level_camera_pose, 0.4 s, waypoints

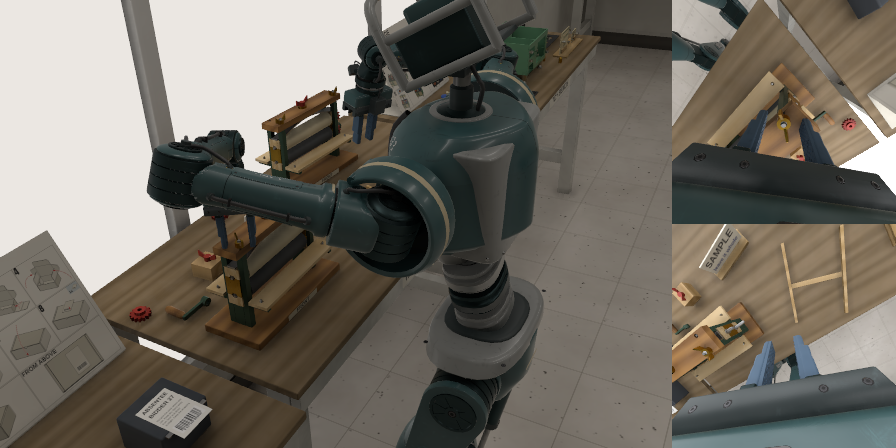R 28 680 1539, -15 99 8, 78 6 62, 28. L -238 747 1203, 0 100 0, -100 0 -2, 46. Base. Camera 986, -3 51 86, 100 5 0
R507670635485599508578506562028 L440687551500600500400500498046 B500500500

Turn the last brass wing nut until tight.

L441687551500600500444500417046
